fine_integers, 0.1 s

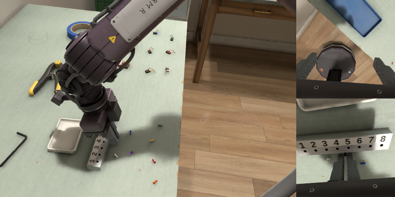R 445 -470 24, -23 17 -96, -60 -80 0, 6. L 523 -84 228, 0 0 -100, 0 -100 0, 110. Camera 569 -122 545, -37 -59 -72, -87 49 5
44538,-46987,2406,-28609,9628,4203,574,52258,-8380,22813,-31402,18,19,11000

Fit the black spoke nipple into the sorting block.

44609,-47104,2912,-29009,9759,2955,709,52258,-8390,22809,-31413,15,0,11000
